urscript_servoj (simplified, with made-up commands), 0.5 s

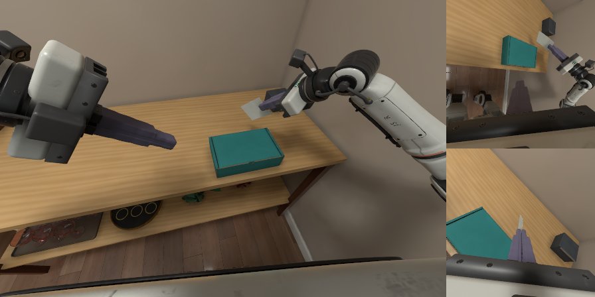R joints 55 50 -42 113 -121 72 -2, 582 -179 207, 64 35 -68, 68 -67 29, 0. L joints 69 54 -34 138 -81 84 108, 346 86 300, 28 -61 -74, 33 -66 67, 0. Torso joints 393. Base. Head -4 50. Camera 147 -6 508, 64 -5 -77, -7 -100 0
right: servoj([0.9620, 0.8695, -0.7416, 1.9787, -2.1102, 1.2522, -0.0412])
right: rq_move(254)
left: servoj([1.2101, 0.9372, -0.5924, 2.4106, -1.4094, 1.4713, 1.8883])
left: rq_move(255)
set_torso([0.393])
set_base([0.000, 0.000, 0.0000])
set_head([-0.0710, 0.8721])

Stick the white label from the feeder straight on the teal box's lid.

right: servoj([1.0003, 0.6830, -0.7110, 2.2076, -2.1120, 1.5791, 0.7611])
right: rq_move(255)
left: servoj([1.2114, 0.9357, -0.5936, 2.4105, -1.4107, 1.4719, 1.8897])
set_base([0.000, 0.000, 0.0002])
